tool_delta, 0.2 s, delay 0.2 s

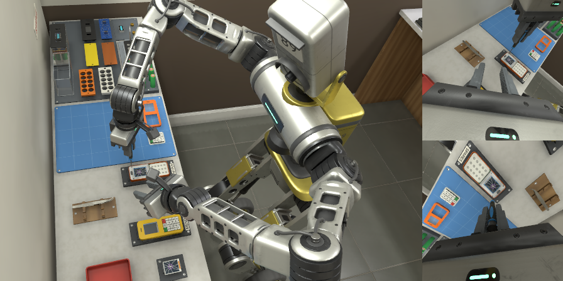R -125 899 649, 0 100 1, -29 1 -96, 16. L -65 867 500, -58 64 50, 66 0 76, 34. Base. Camera 1006, 10 78 61, 99 -12 0

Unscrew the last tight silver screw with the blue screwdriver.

R501502501500500392485 L500500500 B500500500
